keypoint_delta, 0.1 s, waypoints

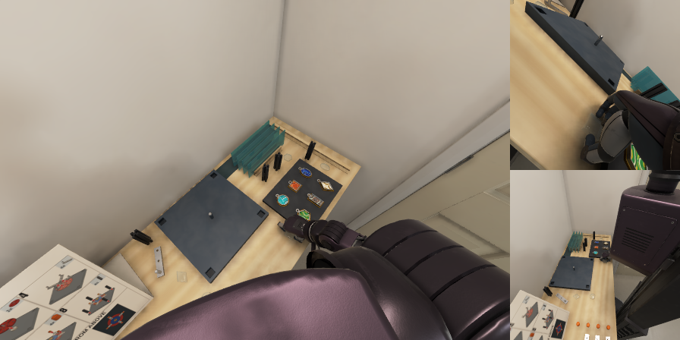R 119 703 179, 0 100 0, -80 0 61, 19, tips 13 17 91, 14 62 92, 5 37 62, -8 34 55, -18 33 50. Base. Camera 1554, 0 85 53, 100 0 0

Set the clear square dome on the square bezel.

R500500500495500503505500495t501505500i501495500m500500500r500500499l500500499 B500500500
